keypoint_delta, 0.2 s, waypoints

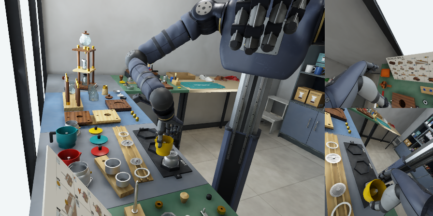R 54 400 725, -1 100 -1, 47 1 88, 59, tips 15 10 125, 23 83 126, 6 84 125, -10 43 56, -22 42 51. L 118 2 299, 0 100 0, 50 0 87, 96, tips 15 12 123, 21 -106 124, 4 -106 125, -13 -107 122, -28 -104 102. Base. Camera 538, 4 35 94, 99 -11 0

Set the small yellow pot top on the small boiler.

R530506522527500508476499495t503542490i499479497m500479495r500499500l500500500 L501500500 B500500500
